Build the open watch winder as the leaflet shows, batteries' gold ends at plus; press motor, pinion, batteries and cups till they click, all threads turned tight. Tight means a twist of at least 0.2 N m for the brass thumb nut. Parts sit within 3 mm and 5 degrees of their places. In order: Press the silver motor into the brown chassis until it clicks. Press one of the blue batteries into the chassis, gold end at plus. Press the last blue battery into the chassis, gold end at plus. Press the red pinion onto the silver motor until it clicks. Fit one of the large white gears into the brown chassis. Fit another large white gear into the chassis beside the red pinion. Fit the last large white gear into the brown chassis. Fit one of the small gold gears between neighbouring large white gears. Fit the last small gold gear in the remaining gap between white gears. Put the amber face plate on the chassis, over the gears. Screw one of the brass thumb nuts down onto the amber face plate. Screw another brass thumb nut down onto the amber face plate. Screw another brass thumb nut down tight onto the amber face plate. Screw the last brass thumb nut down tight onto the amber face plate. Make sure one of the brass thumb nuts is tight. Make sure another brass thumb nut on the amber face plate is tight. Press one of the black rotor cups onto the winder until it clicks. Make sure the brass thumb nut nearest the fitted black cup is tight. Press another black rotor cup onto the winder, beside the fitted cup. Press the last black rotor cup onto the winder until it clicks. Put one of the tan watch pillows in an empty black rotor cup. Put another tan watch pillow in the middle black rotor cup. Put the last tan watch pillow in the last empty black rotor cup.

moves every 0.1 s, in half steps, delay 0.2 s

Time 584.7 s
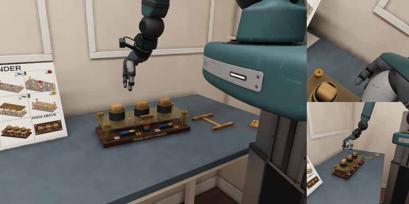C518 R480544448489599489461506592024t515520624i515574625m506543574e521410401

R573444506493496483500
R570446502493496483500
R566450501492496484500
R556458498494496488500
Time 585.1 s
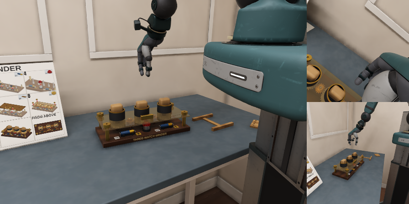C518 R496532449501599485460514590024t515520624i515574625m506543574e532401391

R543468499494498491500
R524482500
hold
R503500502
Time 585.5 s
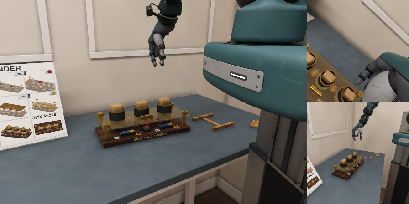C518 R505525448508598481460520589024t515520624i515574625m506543574e538398385

hold
hold
hold
hold
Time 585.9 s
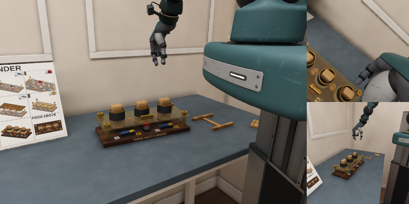C518 R505525448508598481460521589024t515520624i515574625m506543574e538398385

hold
hold
hold
hold
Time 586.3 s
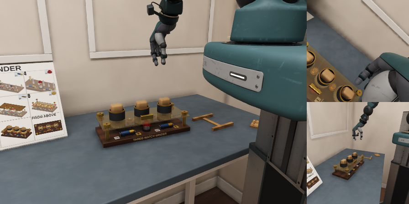C518 R505525448508598481460521589024t515520624i515574625m506543574e538398385

hold
hold
hold
hold
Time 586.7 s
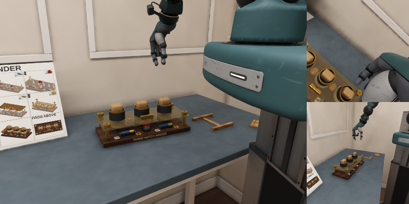C518 R505525448508598481460521589024t515520624i515574625m506543574e538398385

done
